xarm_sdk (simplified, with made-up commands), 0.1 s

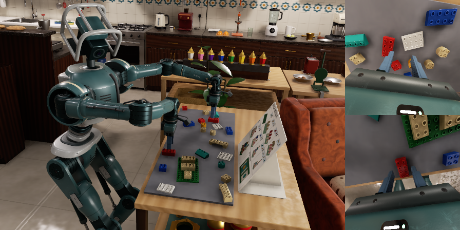R 391 72 68, 1 1 -100, 14 -99 -1, 46. L 522 497 76, 0 0 -100, 2 -100 0, 46. Base. Camera 790 -1253 811, -26 88 -39, 95 30 3
right.set_servo_cartesian([391.0, 71.5, 67.7, -179.6, -0.4, 8.1])
right.set_gripper_position(357)
left.set_servo_cartesian([521.8, 496.6, 76.4, 179.9, 0.2, 1.0])
left.set_gripper_position(358)
base.move(0.0, 0.0, 0.0)

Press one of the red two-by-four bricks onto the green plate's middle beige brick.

right.set_servo_cartesian([391.1, 71.4, 67.7, -179.6, -0.3, 8.1])
left.set_servo_cartesian([522.4, 535.5, 67.4, 180.1, 0.6, 0.0])
base.move(0.2, -0.1, 0.0)
